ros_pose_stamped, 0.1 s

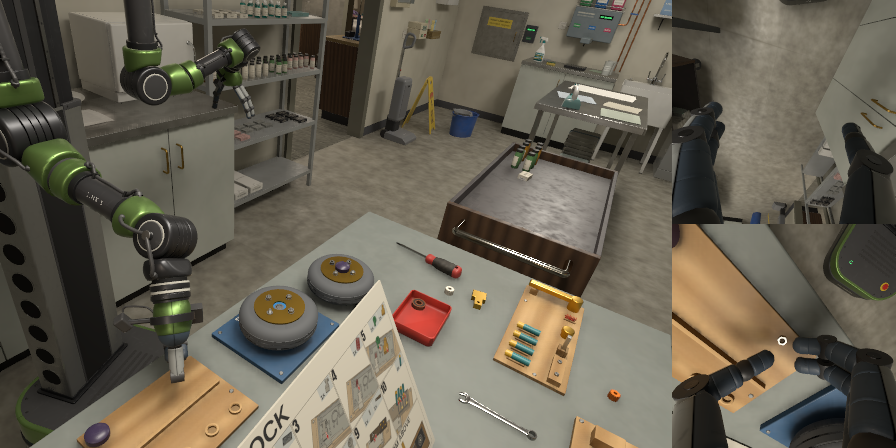R 499 -379 27, 0 0 -100, -56 83 0, 18, tips 0 -18 129, 12 17 130, -12 17 130. L 166 550 194, 4 13 -99, -98 17 -1, 126, tips 0 75 145, 12 -74 147, -12 -74 147. Base. Camera 816 -837 648, -14 85 -50, 97 23 12
right_pose: {position: {x: 0.4987, y: -0.3788, z: 0.0269}, orientation: {x: 0.290, y: -0.957, z: 0.000, w: 0.001}}
right_gripper: {position: 0.0182}
right_thumb: {thumb_x: 0.0000, thumb_y: -0.0183, thumb_z: 0.1290}
right_index: {index_x: 0.0115, index_y: 0.0169, index_z: 0.1304}
right_middle: {middle_x: -0.0115, middle_y: 0.0172, middle_z: 0.1305}
left_pose: {position: {x: 0.1661, y: 0.5496, z: 0.1937}, orientation: {x: -0.642, y: 0.763, z: 0.040, w: 0.057}}
left_gripper: {position: 0.1261}
left_thumb: {thumb_x: 0.0000, thumb_y: 0.0752, thumb_z: 0.1454}
left_index: {index_x: 0.0115, index_y: -0.0741, index_z: 0.1465}
left_middle: {middle_x: -0.0115, middle_y: -0.0741, middle_z: 0.1465}
base: {forward: 0.0000, left: 0.0000, turn_left: 0.000}

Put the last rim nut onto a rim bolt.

right_pose: {position: {x: 0.4988, y: -0.3791, z: 0.0133}, orientation: {x: 0.290, y: -0.957, z: 0.000, w: 0.001}}
right_gripper: {position: 0.0183}
right_thumb: {thumb_x: 0.0000, thumb_y: -0.0183, thumb_z: 0.1289}
right_index: {index_x: 0.0115, index_y: 0.0170, index_z: 0.1303}
right_middle: {middle_x: -0.0115, middle_y: 0.0173, middle_z: 0.1304}
left_pose: {position: {x: 0.1661, y: 0.5495, z: 0.1937}, orientation: {x: -0.642, y: 0.763, z: 0.039, w: 0.057}}
base: {forward: -0.0001, left: 0.0000, turn_left: 0.000}
